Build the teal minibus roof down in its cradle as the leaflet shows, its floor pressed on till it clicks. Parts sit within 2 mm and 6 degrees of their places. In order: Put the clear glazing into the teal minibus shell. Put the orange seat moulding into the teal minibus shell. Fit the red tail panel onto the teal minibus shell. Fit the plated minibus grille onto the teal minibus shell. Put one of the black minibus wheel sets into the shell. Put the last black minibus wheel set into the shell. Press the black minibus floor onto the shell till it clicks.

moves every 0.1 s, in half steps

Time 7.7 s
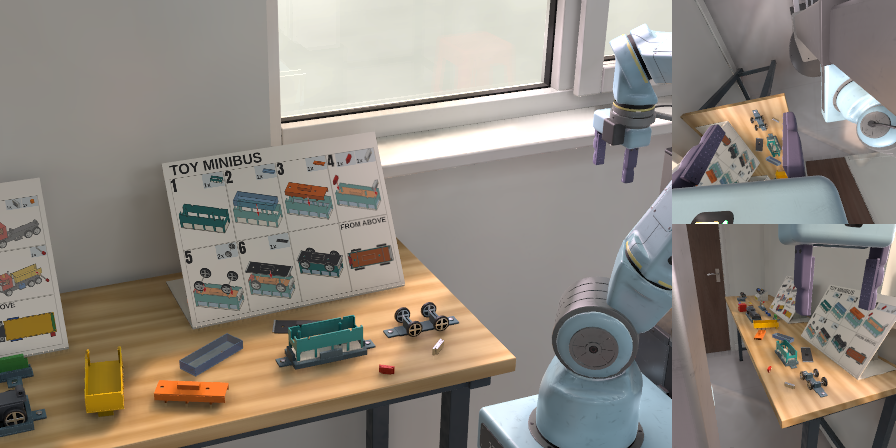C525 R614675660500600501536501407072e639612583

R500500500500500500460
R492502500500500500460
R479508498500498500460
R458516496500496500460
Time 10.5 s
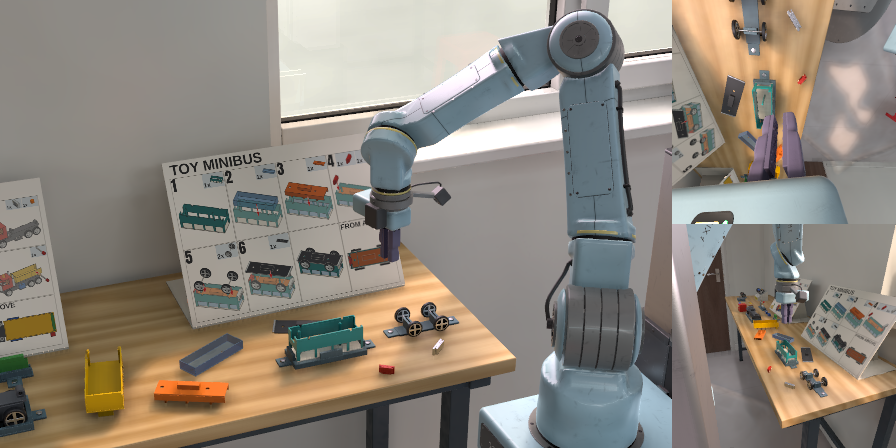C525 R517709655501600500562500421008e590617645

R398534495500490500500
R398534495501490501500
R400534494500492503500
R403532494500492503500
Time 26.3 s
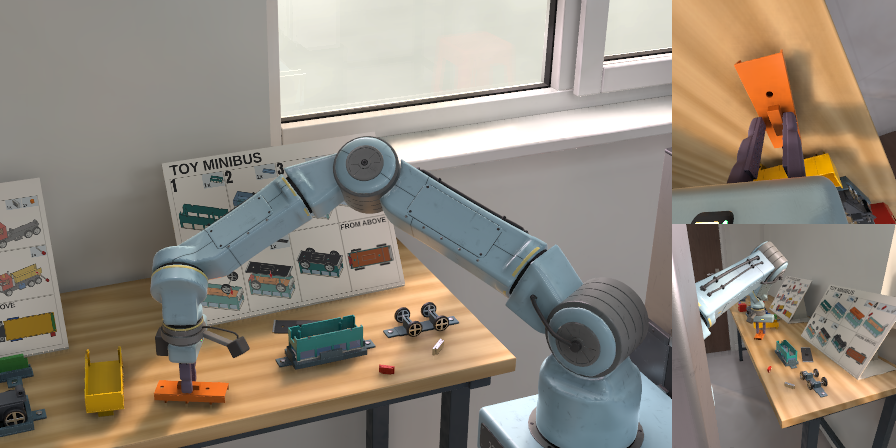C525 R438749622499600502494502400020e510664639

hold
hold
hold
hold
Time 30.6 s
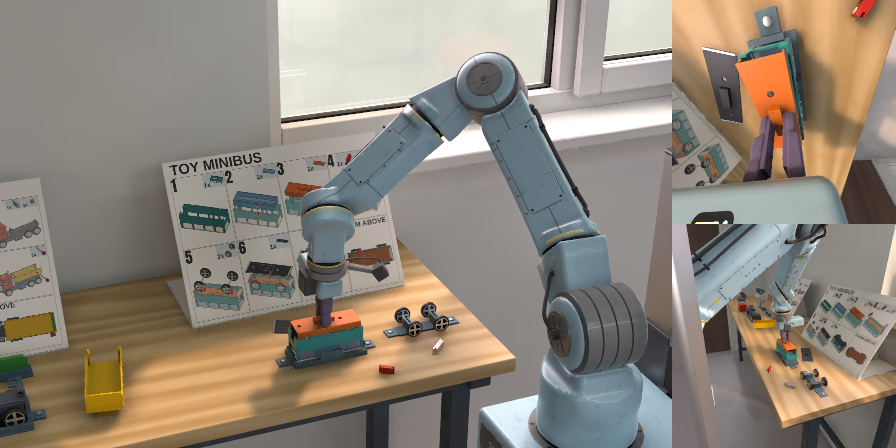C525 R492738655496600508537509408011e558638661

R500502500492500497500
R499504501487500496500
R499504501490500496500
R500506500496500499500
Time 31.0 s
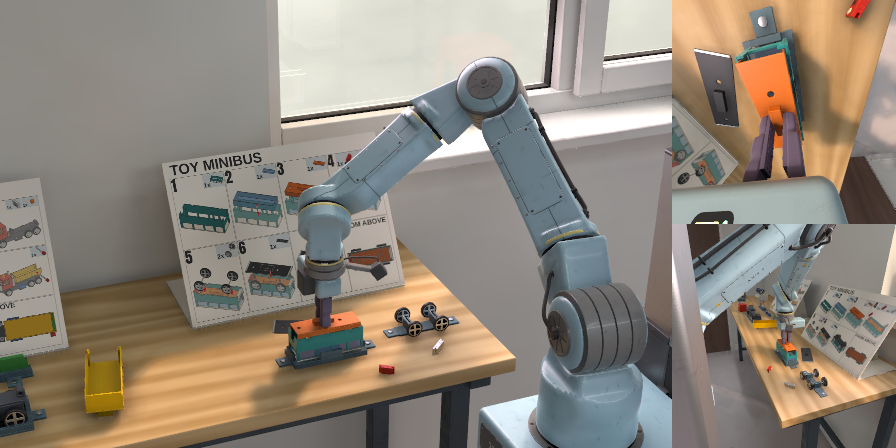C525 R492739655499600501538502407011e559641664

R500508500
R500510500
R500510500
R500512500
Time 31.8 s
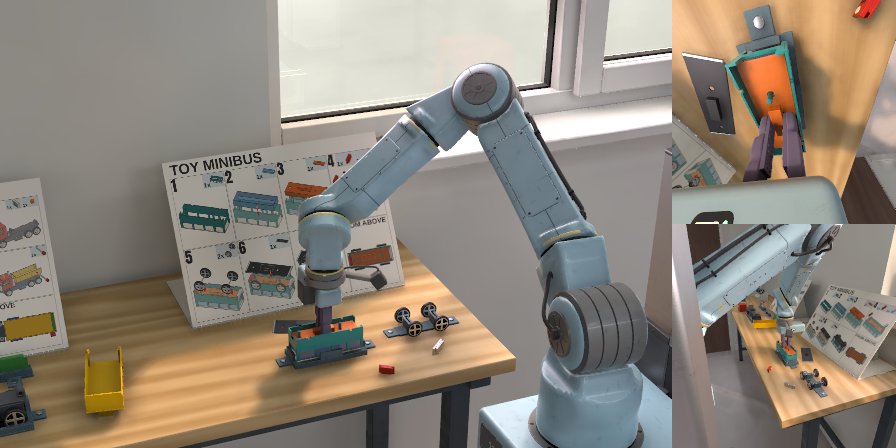C525 R492743655499600501538502407011e557644665

R500504500
R500500500
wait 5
R500500500500500500510
R500500500500500500504
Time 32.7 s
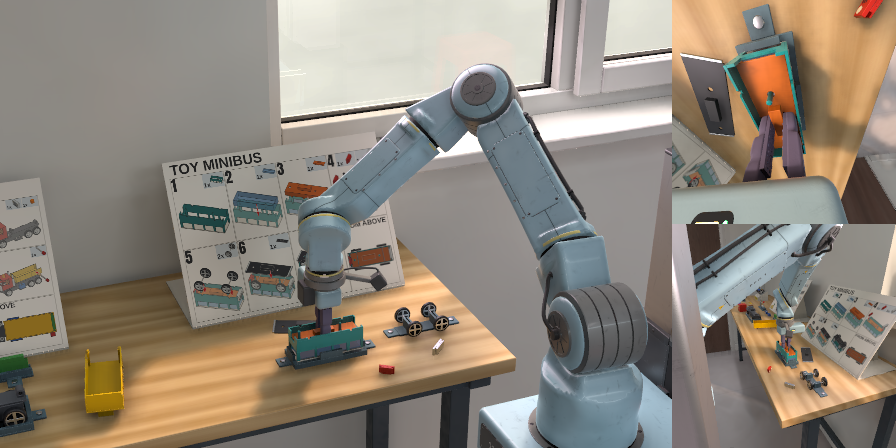C525 R492744655499600501538502407011e557644665

hold
hold
R501500499
hold
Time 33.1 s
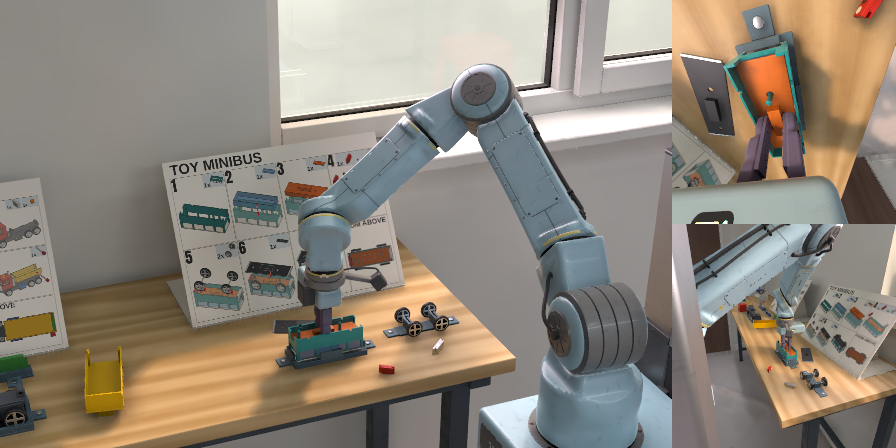C525 R493744655499600501538501407015e557644665

hold
R499498499
R499486499
R501472499500502500500
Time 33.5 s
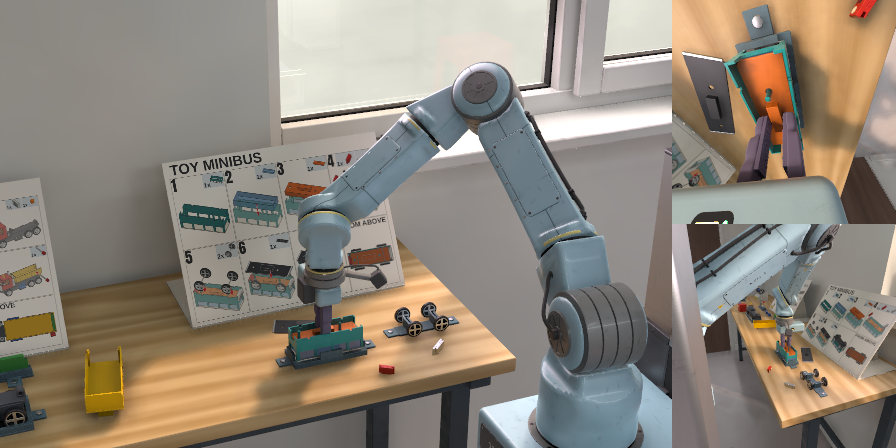C525 R492741655499600501537502407015e557643665

R506456497500512500500
R510448496500526500517
R517464492499546499500
R521492490499562499500
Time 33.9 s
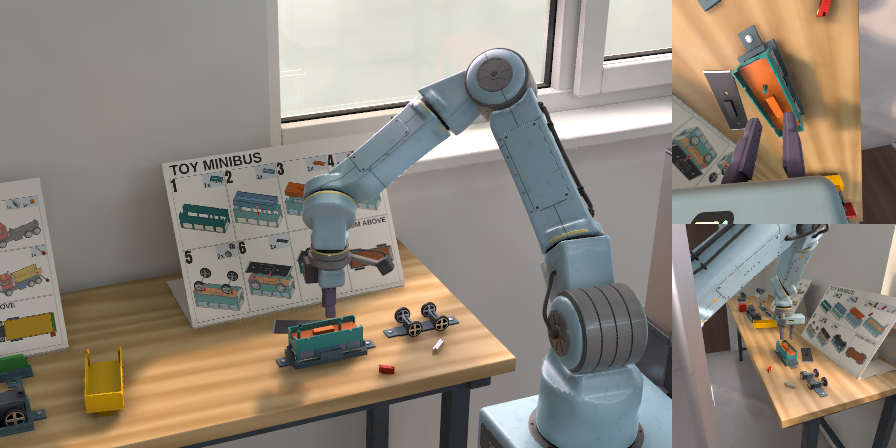C525 R495733653499600501512501401031e562636661

R524506491500570500500
R527512488500572500500
R526514489500572500500
R526514489499570499500
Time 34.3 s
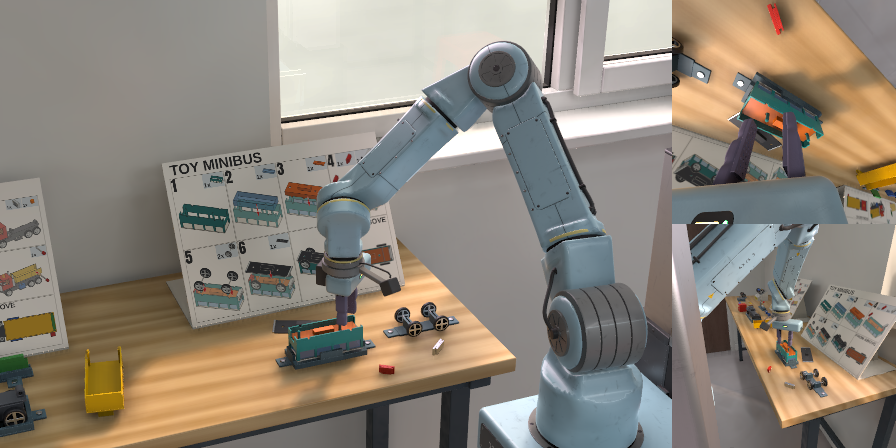C525 R501736651499600501458501409032e563632658

R524512488499570499500e498482480
R526512489500572500500e495480477
R526514486500572500500e502490490
R526514489500572500500e507496499
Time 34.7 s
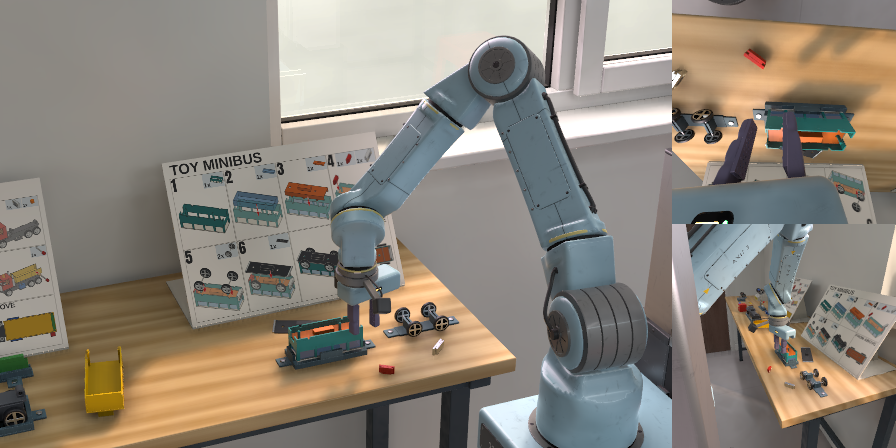C525 R507739648499600501417500445032e563629654

R524514491500570500500e510502504
R526512489500570500500e510500504
R526512489500570500500e510502507
R524514491500566500500e508504509
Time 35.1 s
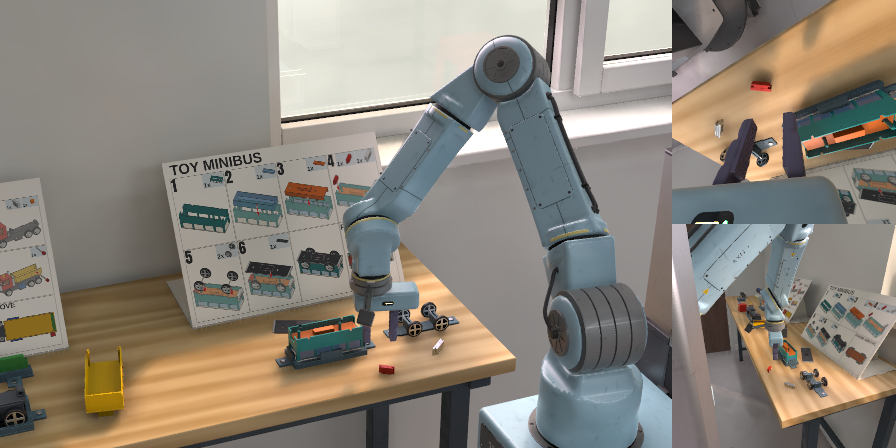C525 R512741646499600501401499488032e565629655

R520520492500556500500e504508510
R516524493500542500500e501518518
R509524494500524500500
R504522499499510501500
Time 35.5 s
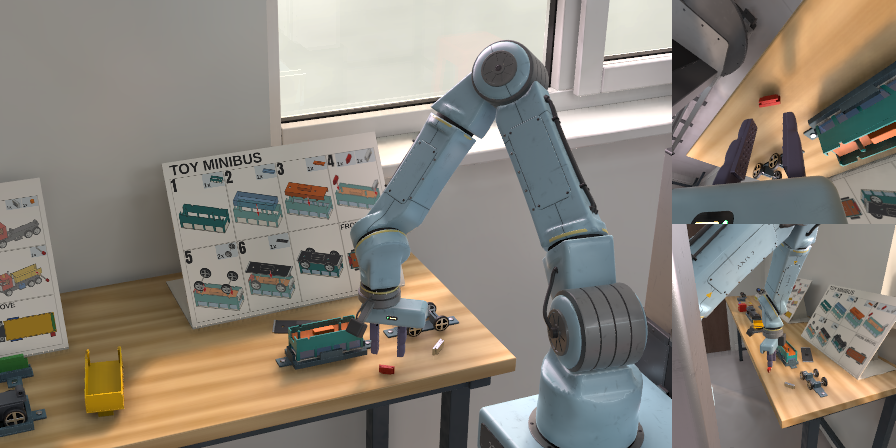C525 R515746645499600501402499521032e565632658

R500514500
R500504500500500500500
R500500500
hold
hold
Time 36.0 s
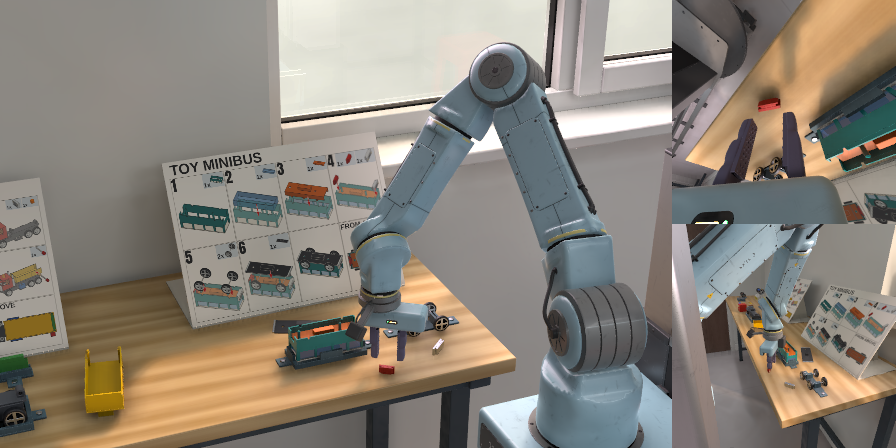C525 R515748644499600501402499522032e564633659

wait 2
R500506500
R501512501e503516514
R501518501e504522521
R501520501501500501500e500524520
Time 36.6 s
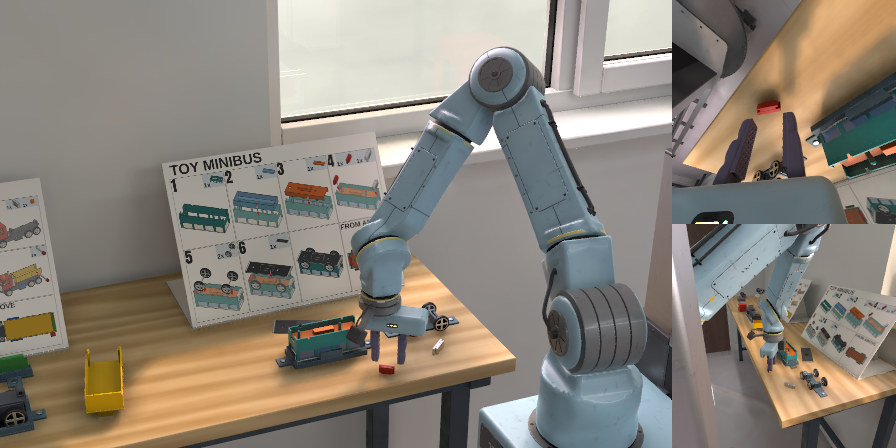C525 R515750645499600500402499522032e564636662

R499518499e498520518
R499512501e501518516
R499508501e503516514
R500506500e504516513
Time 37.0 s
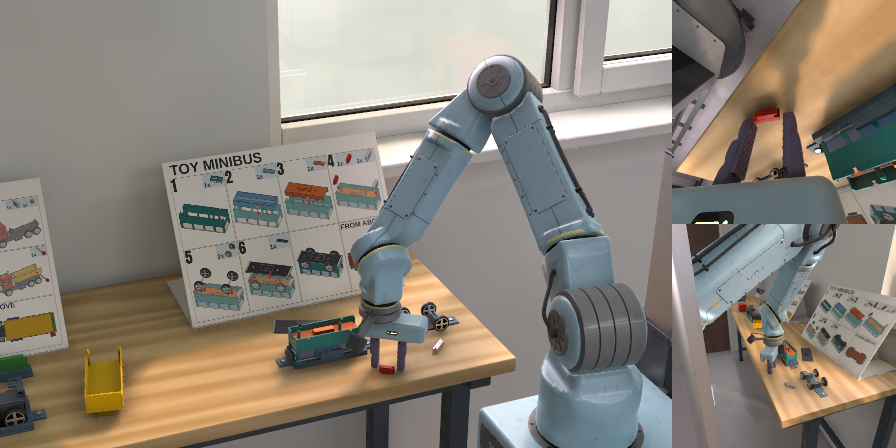C525 R515753645499600501402498522032e564640665

R503504500
R504502499
hold
hold
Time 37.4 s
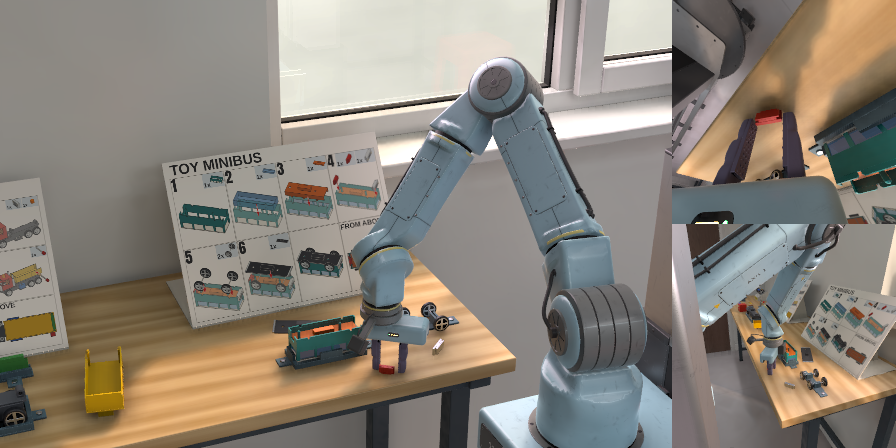C525 R516754645499600501402498522032e565641666

R500500500500500500488
hold
hold
hold
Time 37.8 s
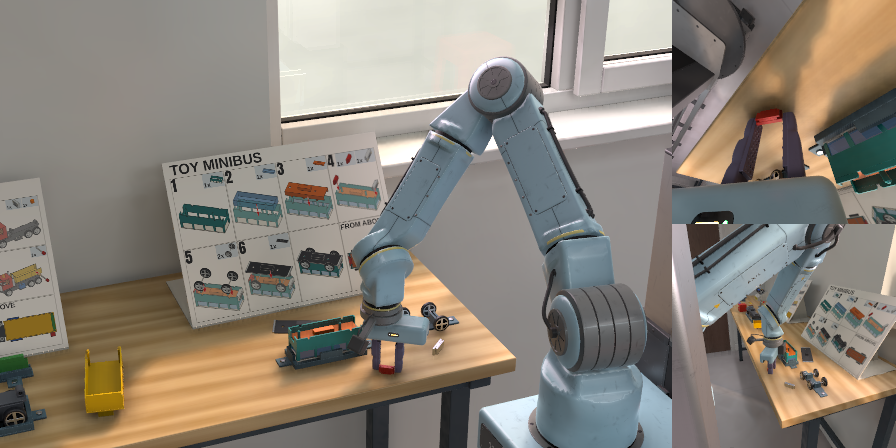C525 R516754645499600501402498522025e565641666

hold
R500500500500500500493
R500500500500500500504
hold
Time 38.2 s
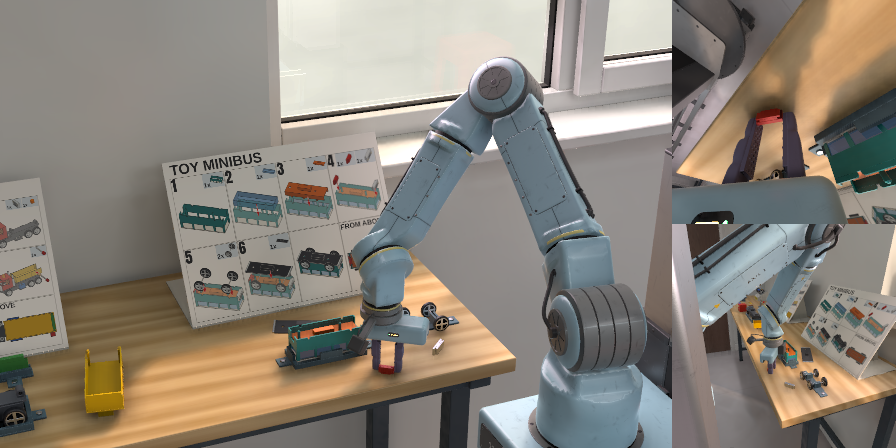C525 R516754645499600501402498522025e565641666

hold
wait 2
R500486500
R500468500
R497448500500494500500
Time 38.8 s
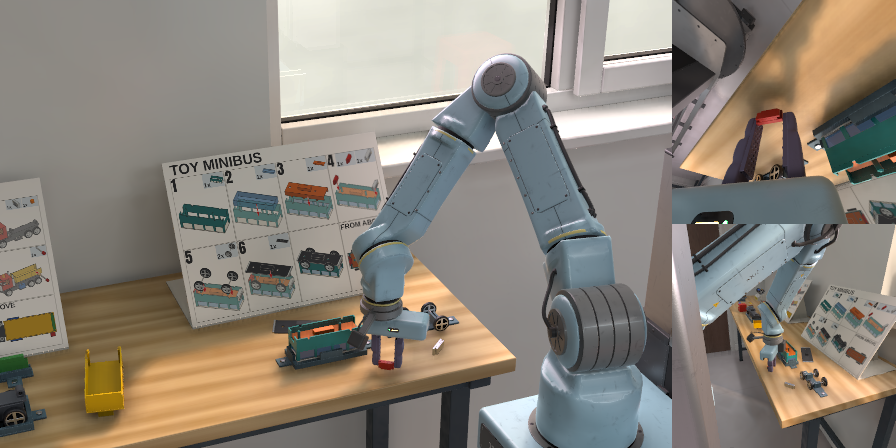C525 R516750644499600501402498522025e566639665

R492434500499484499500
R479442501500462497500
R463460502500440494500
R455480505500430494500
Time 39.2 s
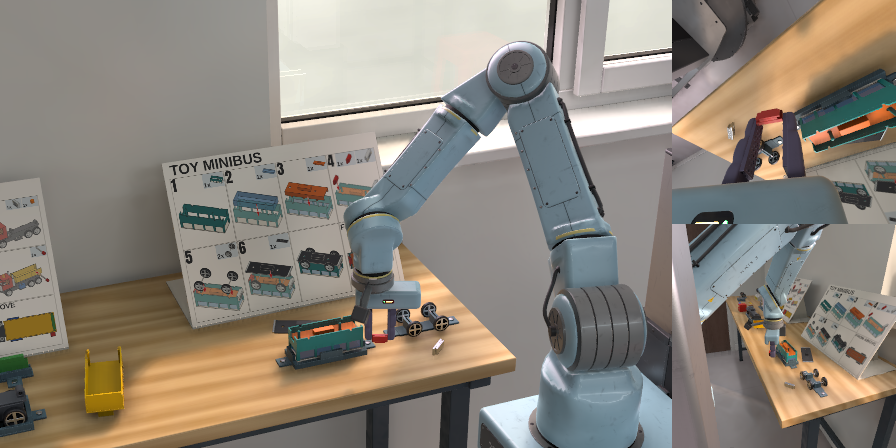C525 R511738645501600501400501494025e569634661

R456494504501428496500
R458498502503428497500
R456498504504428496500
R455498505504428496500
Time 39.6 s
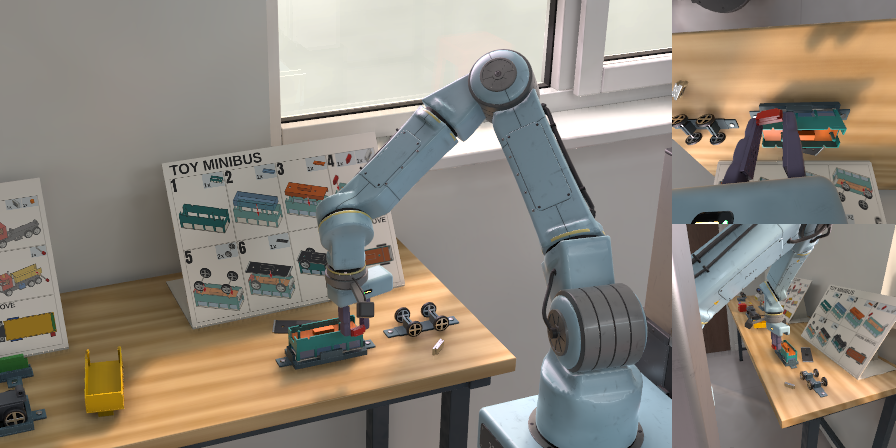C525 R501737646503600504418505442025e562638662

R456498504504428496500
R456496504504428496500
R456496504504428499500
R455496505504428499500
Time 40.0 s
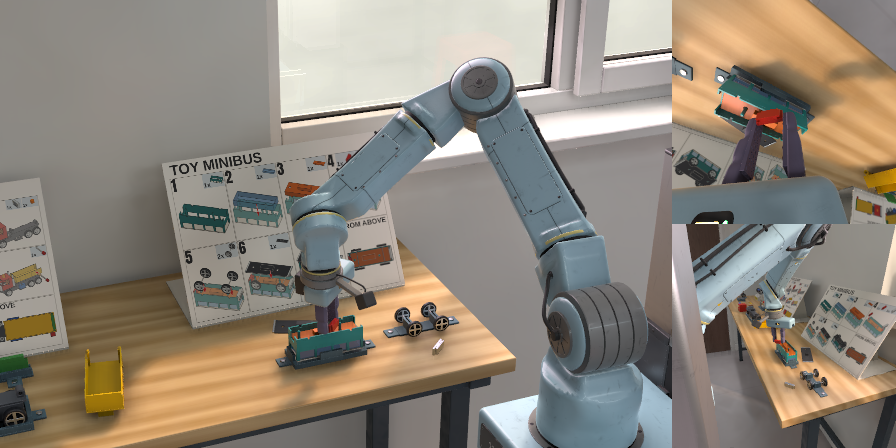C525 R491737647502600509461509408025e555641662

R456496504506428500500
R455498502506430500500
R458498502506434500500
R465500504504444501500
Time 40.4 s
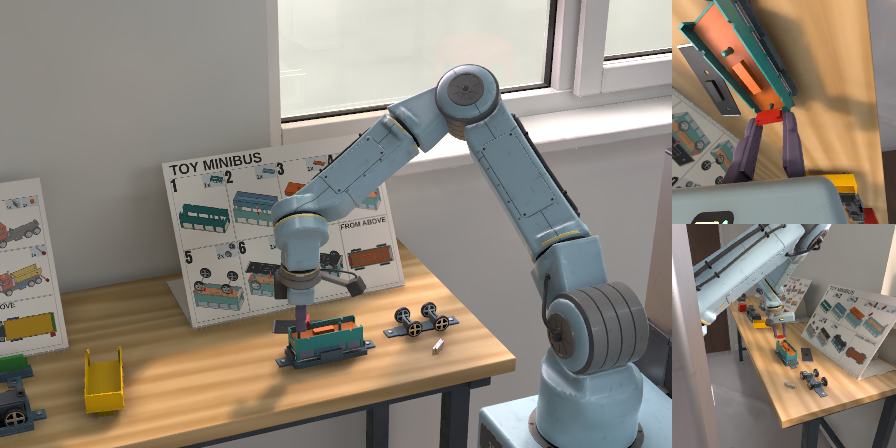C525 R482736647497599513514513402025e549643661

R473504504504456501500
R483510503501472501500
R490516498500486500500
R497512500500494500500
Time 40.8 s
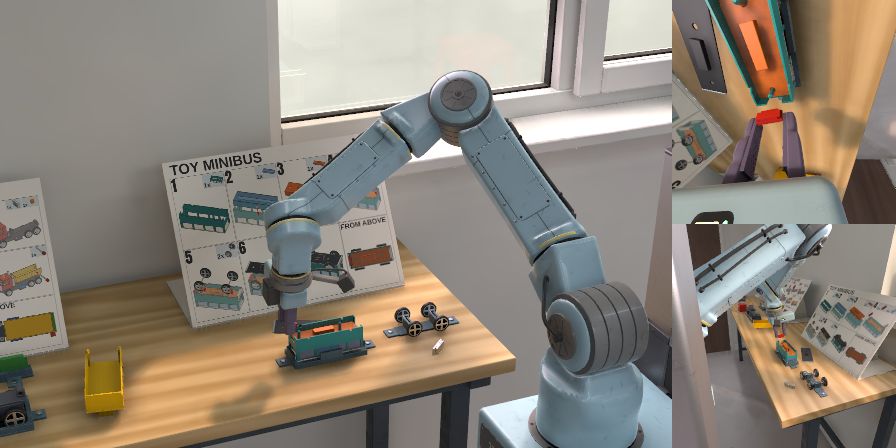C525 R477738648494599514536515408025e547646662

hold
hold
R500500500
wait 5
R500504500
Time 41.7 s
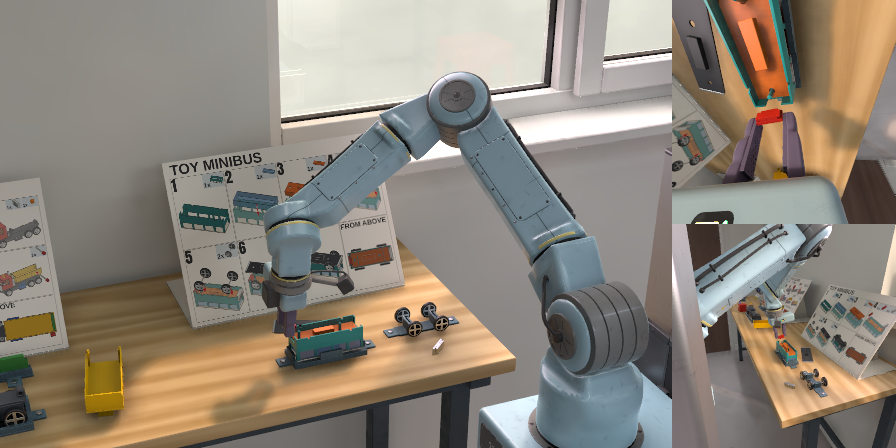C525 R477739648493599514537515408025e547646662

R499508499500502500500
R499510499499502499500
R500508500
R500506500
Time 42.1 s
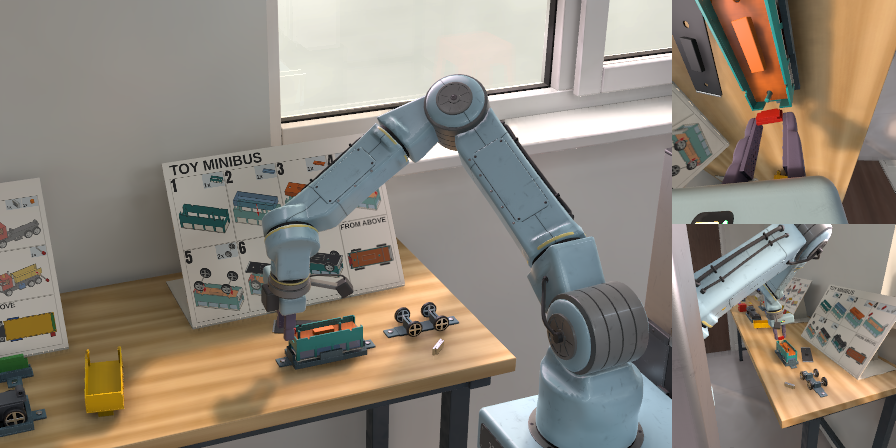C525 R477740647494599513536514408025e546647662

R501504499499500499500
R500502497494500497500
R501500499483500494500
R500500500479500493500
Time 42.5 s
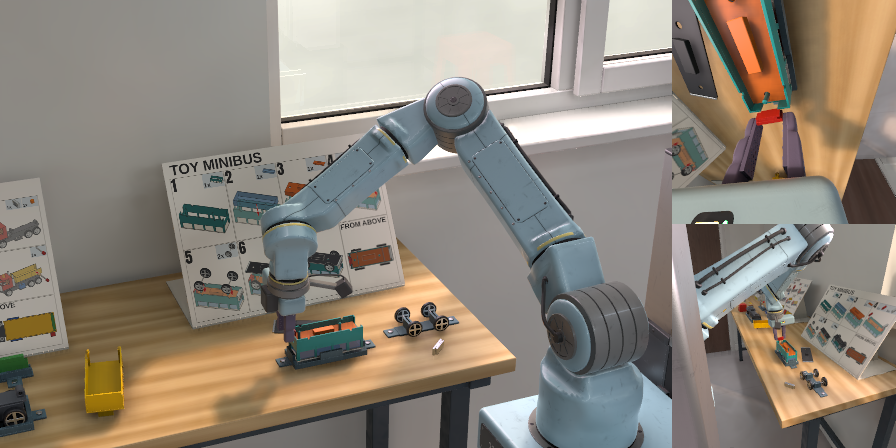C525 R477741647497600507536508407025e546650664

R501500501486500494500
R503502500494500497500
R501504501
R500506503
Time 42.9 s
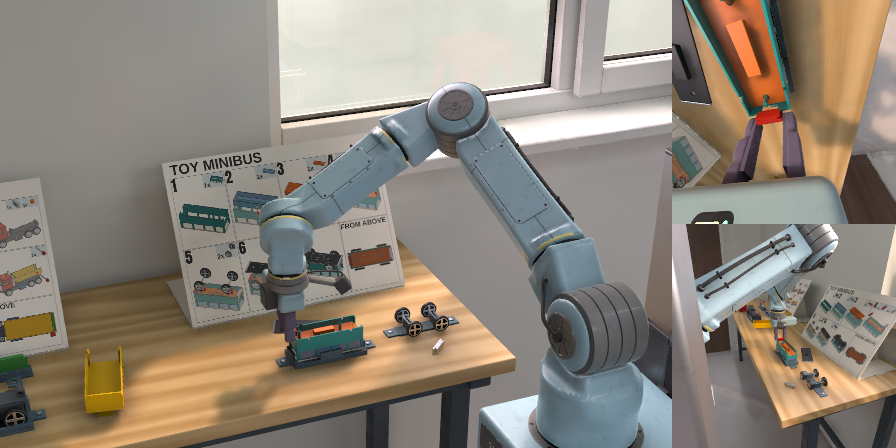C525 R478741647499600501536501407025e547652666

R499508501
R499510499
R499510499
R500508500
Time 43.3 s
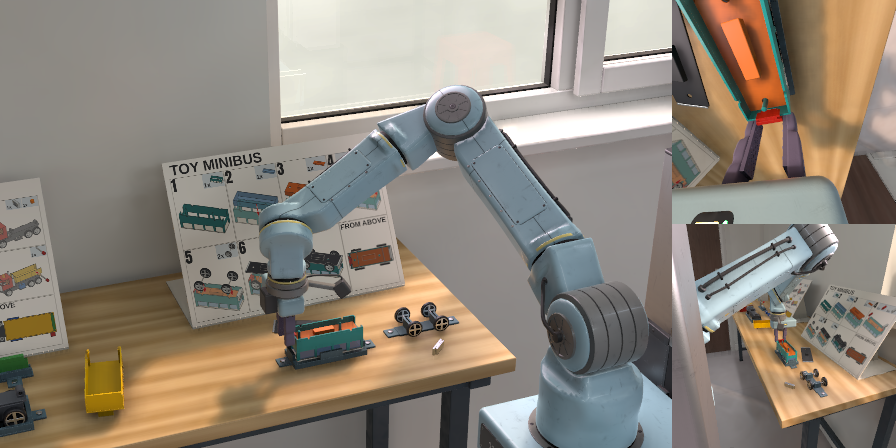C525 R477743647499600501537501407025e546653666

R500506500
R500504500
hold
hold
R500502500500500500510
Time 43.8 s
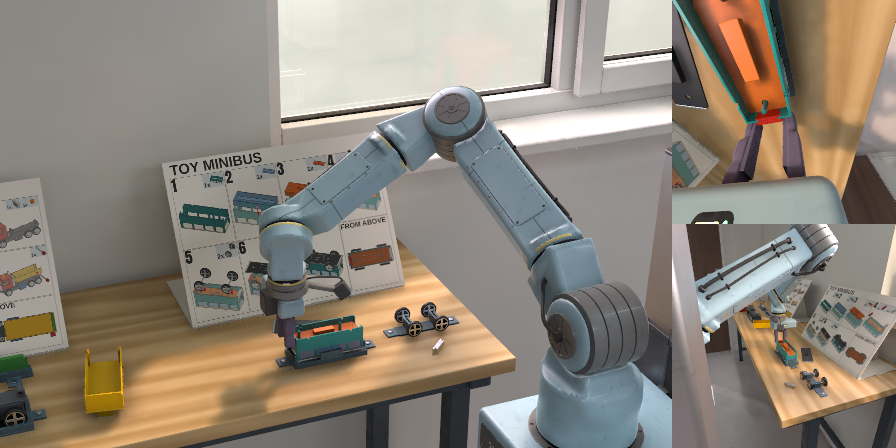C525 R477744647499600501536501407025e546654666

R500502500500500500506
hold
hold
hold
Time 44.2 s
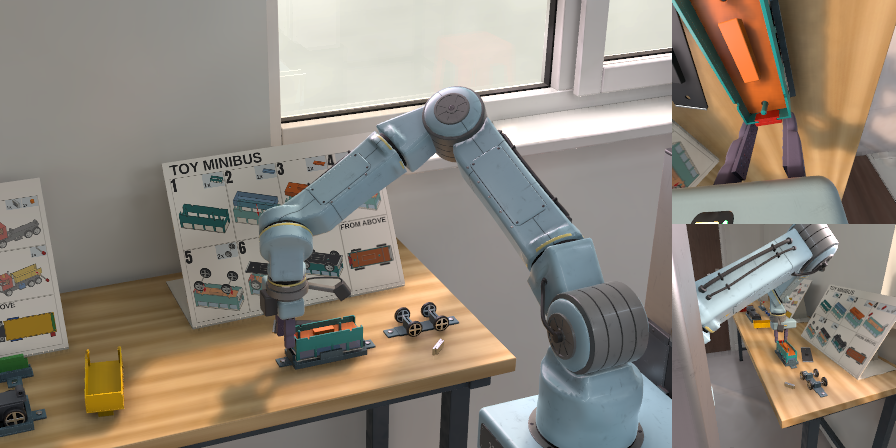C525 R477744647499600501537501407031e546654666

R500500497
R501500496
hold
hold
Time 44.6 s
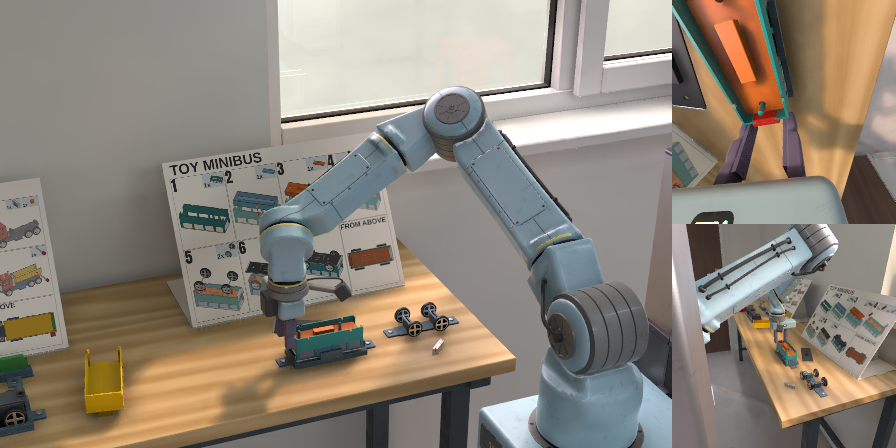C525 R478744647499600501537501407031e546654666

R500486500
R501470501
R507452502500502500500
R520442503500508500511
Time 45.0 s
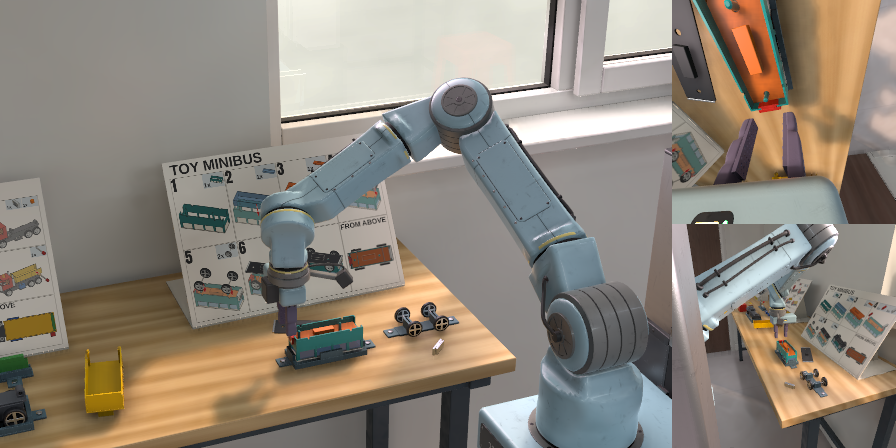C525 R479736647499600501535501406031e548650665

R551456507500520500500
R580480511499532499500
R593502516497538500500
R595516514500538500500
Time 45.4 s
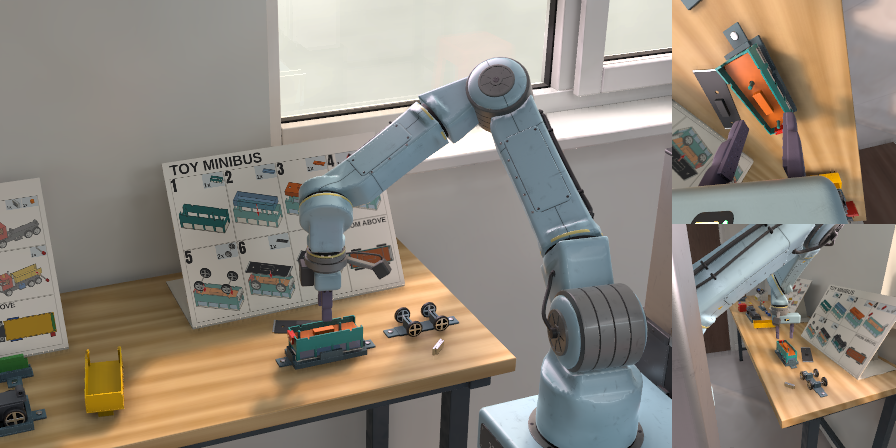C525 R496733650499600500511500401042e562641666

R596522513500538500500
R596524513500538500500
R596524516500538500500
R593524516500538500500
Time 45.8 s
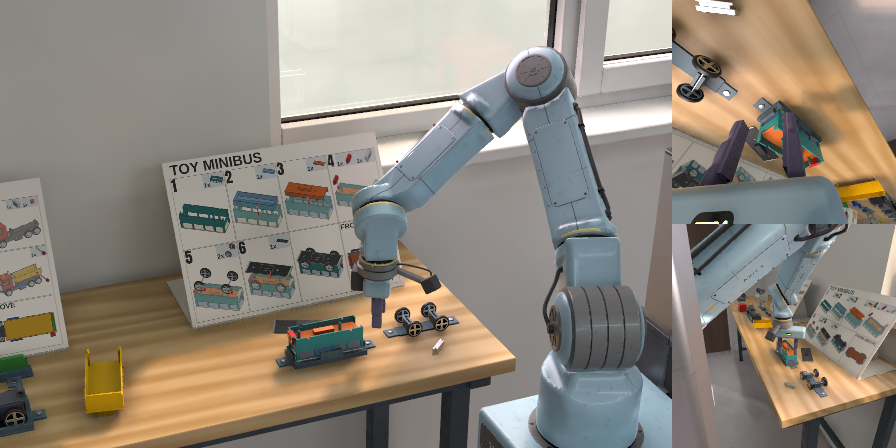C525 R515738652499600501486500401042e578637666

R592522514500536500500
R586522511500534500500
R571526510500528500500
R552528508500520500500
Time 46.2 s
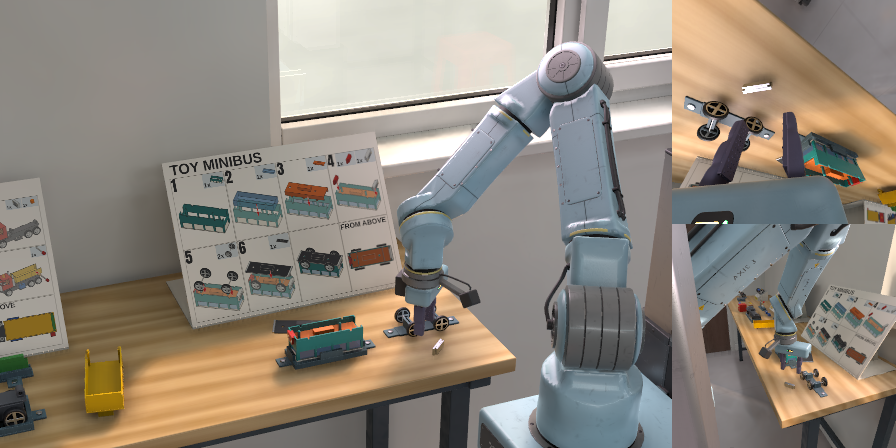C525 R534744655498600501459500409042e591635666

R530526505500512500500
R510520502
R501512501
hold
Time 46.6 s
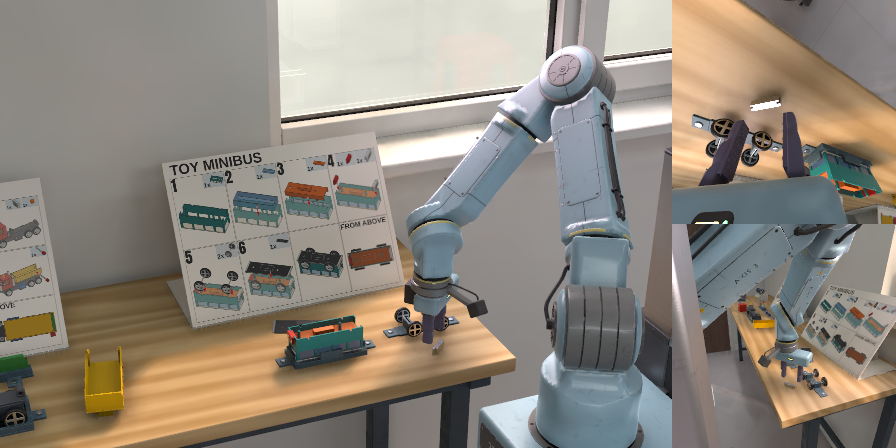C525 R537748656498600501456500410042e592637667

R500502500
hold
hold
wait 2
R500504500499502499500
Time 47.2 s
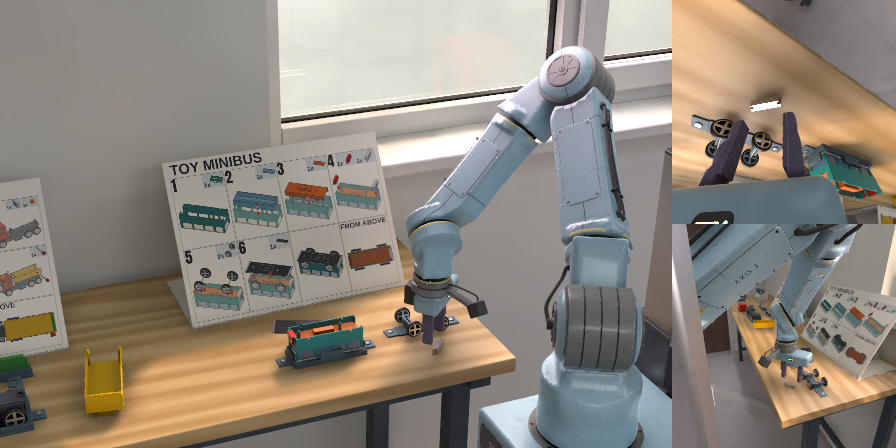C525 R537748656499600501456500410042e592638667

R500512500
R500520500
R500522497
R499520499
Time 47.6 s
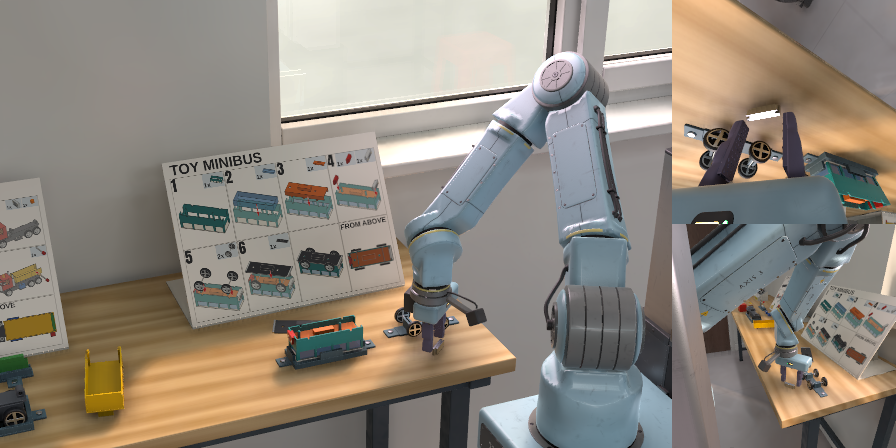C525 R537752655499600500456500410042e591641670

R500514500
R500508500
R500506500
R500504503
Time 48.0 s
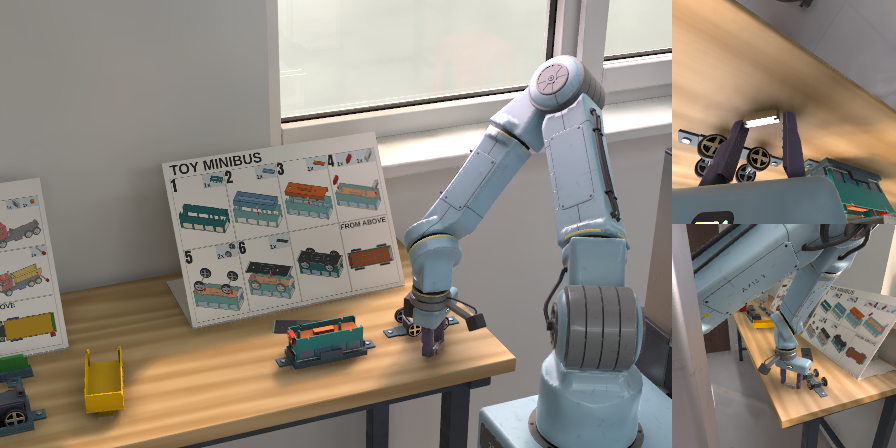C525 R537754655499600500456500410042e589642671

R501502504
hold
R501500501
R500500500500500500488
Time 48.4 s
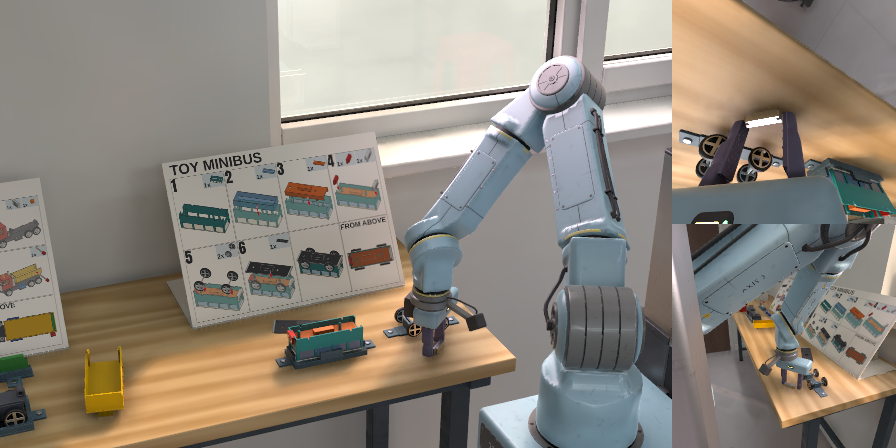C525 R537754656499600500456500410042e590643671

R500500500
hold
hold
hold
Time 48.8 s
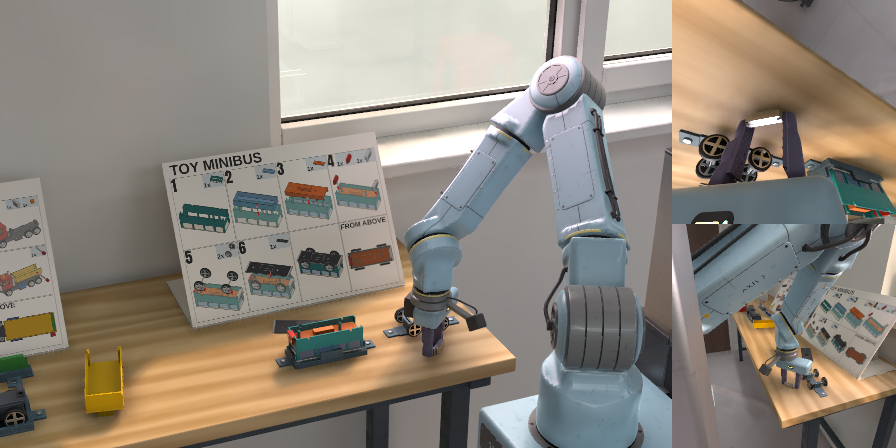C525 R537754656499600500456500410035e590643671

R500500500500500500493
R500500500500500500504
hold
hold
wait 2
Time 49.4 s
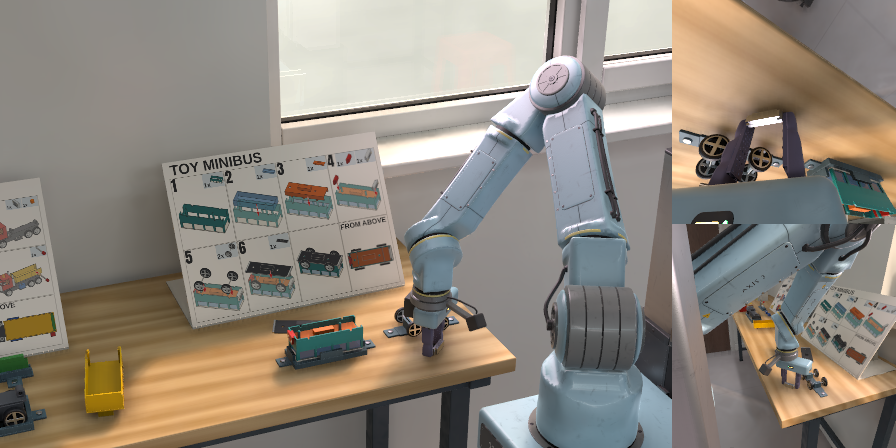C525 R537754656499600500456500410035e590643671

R500486500500502500500
R496474501500508500500
R489470505501526499500
R480474508501546499500
